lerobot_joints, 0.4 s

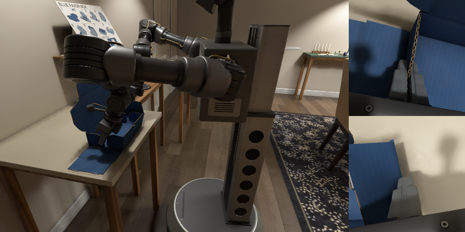R joints 109 18 -113 124 -61 -13 21, 480 -94 826, 30 17 -94, -11 -97 -21, 0. L joints 105 28 -119 125 -64 -28 -2, 519 190 793, 46 -4 -89, -10 -100 0, 3. Torso joints 591. Base. Camera 172 867 1242, 7 -90 -43, -100 -8 1
{"right_j1.pos": 109.3, "right_j2.pos": 18.4, "right_j3.pos": -112.8, "right_j4.pos": 123.9, "right_j5.pos": -60.9, "right_j6.pos": -13.0, "right_j7.pos": 21.1, "right_grip.pos": 0, "left_j1.pos": 105.2, "left_j2.pos": 27.6, "left_j3.pos": -118.7, "left_j4.pos": 124.7, "left_j5.pos": -64.0, "left_j6.pos": -28.0, "left_j7.pos": -2.2, "left_grip.pos": 2, "t1.pos": 590.9, "forward.pos": 0.0, "left.pos": 0.0, "turn_left.pos": 0.0}

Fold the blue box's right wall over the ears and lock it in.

{"right_j1.pos": 104.2, "right_j2.pos": 28.3, "right_j3.pos": -109.1, "right_j4.pos": 130.2, "right_j5.pos": -51.3, "right_j6.pos": -26.1, "right_j7.pos": 17.4, "right_grip.pos": 37, "left_j1.pos": 103.8, "left_j2.pos": 28.0, "left_j3.pos": -119.0, "left_j4.pos": 124.2, "left_j5.pos": -62.6, "left_j6.pos": -29.1, "left_j7.pos": -4.3, "left_grip.pos": 1, "t1.pos": 589.6, "forward.pos": 0.0, "left.pos": 0.0, "turn_left.pos": 0.0}
